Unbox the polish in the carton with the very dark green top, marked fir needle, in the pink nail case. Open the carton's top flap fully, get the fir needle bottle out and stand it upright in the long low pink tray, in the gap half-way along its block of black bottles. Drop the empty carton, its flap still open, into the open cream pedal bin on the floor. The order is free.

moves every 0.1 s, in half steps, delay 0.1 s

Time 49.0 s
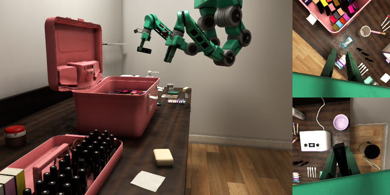C512 R484520752466594498496501600025e584512760 L525529598466593486462500593028e615522644

B501443508
B501447508
B500450507
B500454507
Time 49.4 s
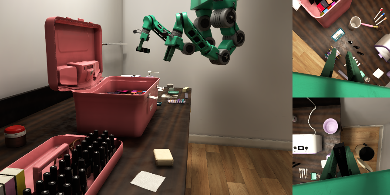C512 R481520772466594497493501600025e582512783 L526529620466593485460500592028e615522668

B500458506
B500462505
B500466505
B500470504
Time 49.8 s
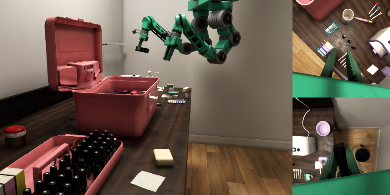C512 R479520789466594497492501600025e579512803 L527530637466593484459500591028e615522689

B500475504
B500480503
B500484502
B500489501
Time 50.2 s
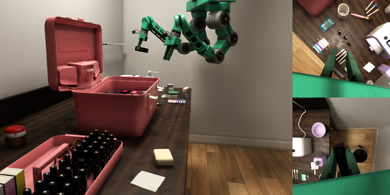C512 R478520795466594496491501600025e578512811 L527530644466593484458500591028e615522697

B500493501
hold
hold
hold
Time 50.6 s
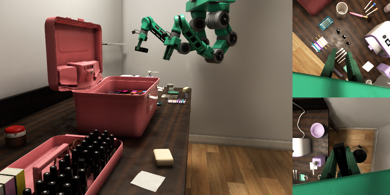C512 R478520798466594496491501600025e577512814 L527530646466593484458500591028e614522700

R505510505500502500500
R511520514500504500500
R524540526502506500500
R532552536502508500500
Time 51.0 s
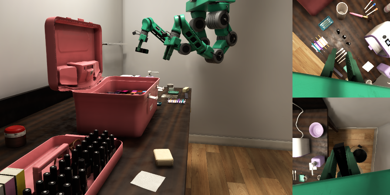C512 R480522799466594497492501600025e579513814 L527530646466593484458500591028e614522700

R542572546502512498500
R546580554502514498500
R549588559504514497500
R551586559504514499500
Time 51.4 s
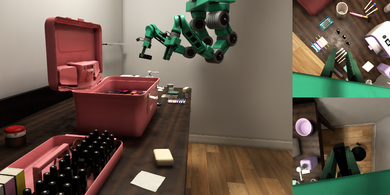C512 R488537809467594501500499600025e590521817 L527530646466593484458500591028e614522700

R551586559502516500500
R551586557502516498500
R551588557504514497500
R551586557504514499500
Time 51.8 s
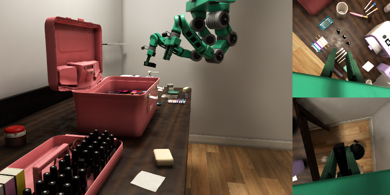C512 R498554820468595505511498599025e605527819 L527530646466593484458500591028e614522700

R551588559504514499500
R551588559502516498500
R551586557502516498500
R551586557504514499500
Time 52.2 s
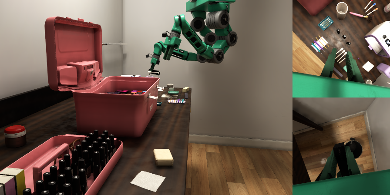C512 R510574834470595511522496597025e621530817 L527529646466593484458500591028e614522700

R553588556504514499500
R551586557504514499500
R551586559504516499500
R551584557504514499500
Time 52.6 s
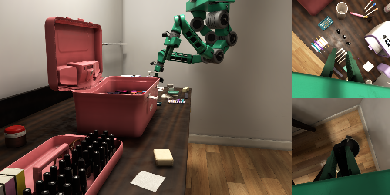C512 R519590844472595515531494595025e628530814 L527529646466593484458500591028e614522700

R551584557502514500500
R550586555502514498500
R543590548502512500500
R535594540504510499500
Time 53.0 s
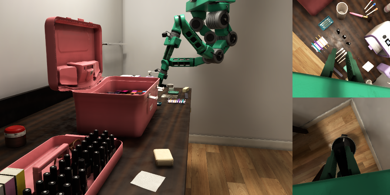C512 R530609856475595519541493591025e631531807 L527530646466593484458500591028e614522700

R524600528504508499500
R514606518
R506610507
R502612502
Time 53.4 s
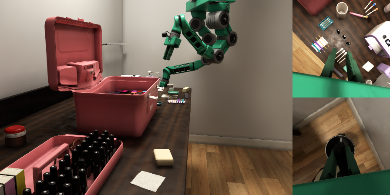C512 R534631860476595521544491589025e627535807 L527529646466593484458500591028e614522700

R500612498500500500500
R498614498
R496612499
R498612500
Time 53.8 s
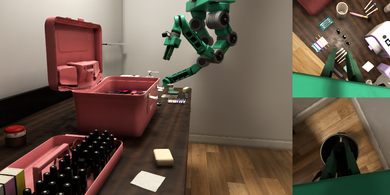C512 R534651860477595521544491589025e621539810 L527529646466593484458500591028e614522700

R498612500
R500612500
R498600498
R498582498
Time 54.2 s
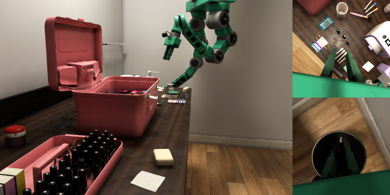C512 R534676860476595521544491589025e603543819 L527529646466593484458500591028e614522700

R498560498
R500538500
R502518500
R502506500
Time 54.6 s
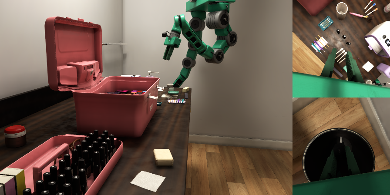C512 R534685860476595521544491589025e592543825 L527529646466593484458500591028e614522700

hold
hold
hold
hold
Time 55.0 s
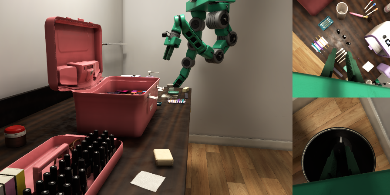C512 R534685860476595521544491589025e591543825 L527530646466593484458500591028e614522700

R500500500500500500521
hold
hold
hold
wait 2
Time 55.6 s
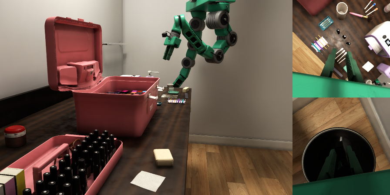C512 R534685860476595521544491589035e591543825 L527530646466593484458500591028e614522700

hold
hold
R500498500
R500488500500500502500
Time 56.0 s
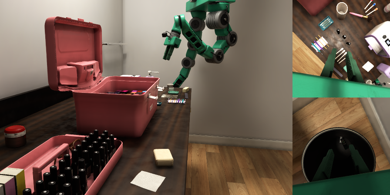C512 R534685860476595521544491589046e591543825 L527529646466593484458500591028e614522700

R500472500
R502446500501500504500
R498424500501500504500
R498412498499500506500
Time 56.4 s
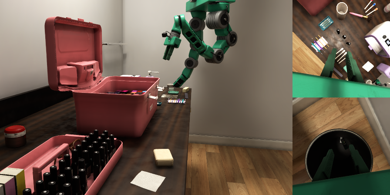C512 R534679860475594522544491589046e600544821 L527529646466593484458500591028e614522700

R496412501499498506500
R498430500
R498454500501500504500
R498478500
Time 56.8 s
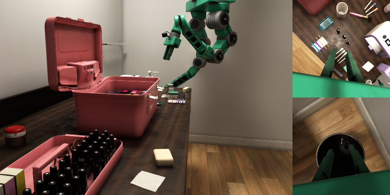C512 R534662860472594521544493590046e616541813 L527530646466593484458500591028e614522700

hold
hold
hold
hold
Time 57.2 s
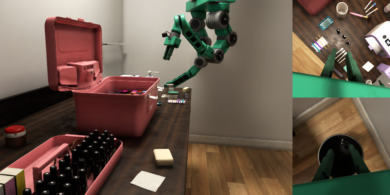C512 R533660860471593522544493590046e616541812 L527530646466593484458500591028e614522700

hold
hold
hold
hold
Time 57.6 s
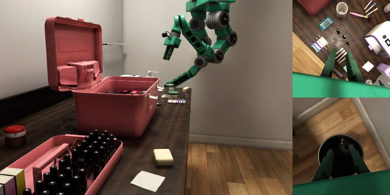C512 R533660860471593522544493589046e616541812 L527529646466593484458500591028e614522700

hold
hold
hold
hold
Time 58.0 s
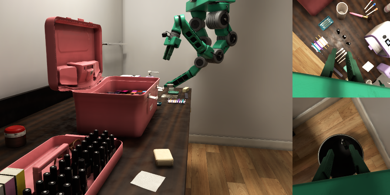C512 R533660860471593522544493589046e616541812 L527529646466593484458500591028e614522700

done
